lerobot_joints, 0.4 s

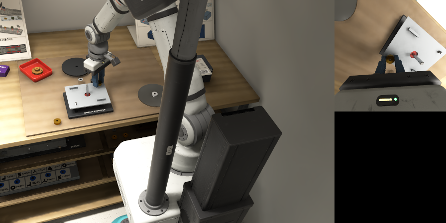R joints -24 29 116 0 35 165, 491 189 75, -1 0 -100, -63 78 0, 23. Torso joints 480. Base. Camera -541 402 981, 63 -33 -70, -34 -93 13
{"j1.pos": -23.7, "j2.pos": 29.4, "j3.pos": 115.7, "j4.pos": 0.1, "j5.pos": 35.3, "j6.pos": 164.8, "grip.pos": 21, "t1.pos": 480.2, "forward.pos": 0.0, "left.pos": 0.0, "turn_left.pos": 0.0}

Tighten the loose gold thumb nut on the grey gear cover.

{"j1.pos": -23.7, "j2.pos": 29.1, "j3.pos": 115.8, "j4.pos": 0.2, "j5.pos": 35.3, "j6.pos": 164.0, "grip.pos": 35, "t1.pos": 480.3, "forward.pos": 0.2, "left.pos": 0.0, "turn_left.pos": 0.0}
